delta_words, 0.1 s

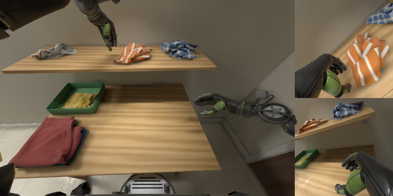R 244 365 294, -83 56 1, 0 -1 100, 52, tips 15 13 125, 21 80 125, 4 80 125, -12 81 122, -28 83 110. L -171 165 512, 0 100 2, -10 2 -99, 38, tips 15 -21 124, 21 -73 125, 4 -73 126, -12 -74 122, -28 -76 109. Base. Head 0 46. Camera 605, 0 72 70, 100 0 0

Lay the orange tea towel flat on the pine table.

R right 0 tipaway 0 close 1t500500500i500500500r500500500 L right 16 down 10 away 18 tipnear 4 cw 4 tipleft 1 close 1t500501500i500500500m500500500r500500500l500500500 B500500500
